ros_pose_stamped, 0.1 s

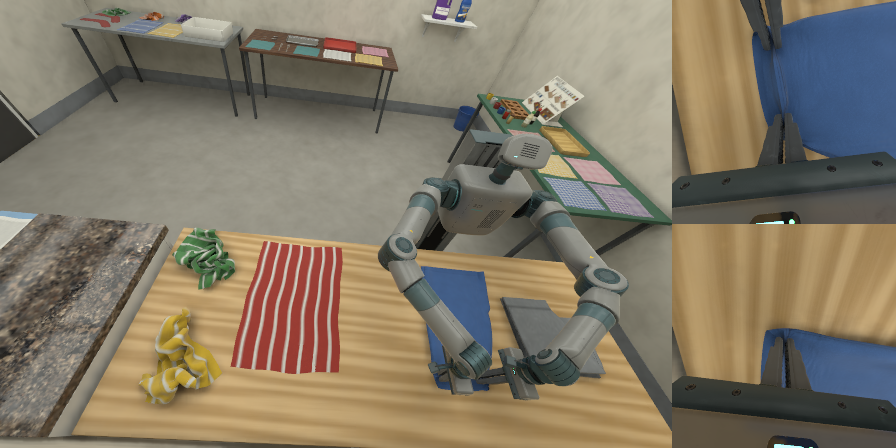R 735 -244 819, 1 15 -99, -100 1 -1, 6. L 735 -111 821, 1 -25 -97, -100 0 -1, 4. Base. Camera 885 -700 1752, -63 5 -77, -5 99 11
right_pose: {position: {x: 0.7350, y: -0.2436, z: 0.8191}, orientation: {x: -0.703, y: 0.707, z: 0.048, w: 0.055}}
right_gripper: {position: 0.0057}
left_pose: {position: {x: 0.7347, y: -0.1111, z: 0.8206}, orientation: {x: 0.700, y: -0.703, z: 0.091, w: 0.086}}
left_gripper: {position: 0.0044}
base: {forward: 0.0000, left: 0.0000, turn_left: 0.000}

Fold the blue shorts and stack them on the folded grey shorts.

right_pose: {position: {x: 0.7339, y: -0.2442, z: 0.8138}, orientation: {x: -0.703, y: 0.707, z: 0.049, w: 0.051}}
right_gripper: {position: 0.0072}
left_pose: {position: {x: 0.7343, y: -0.1104, z: 0.8165}, orientation: {x: 0.700, y: -0.704, z: 0.087, w: 0.085}}
left_gripper: {position: 0.0000}
base: {forward: 0.0000, left: 0.0002, turn_left: 0.000}
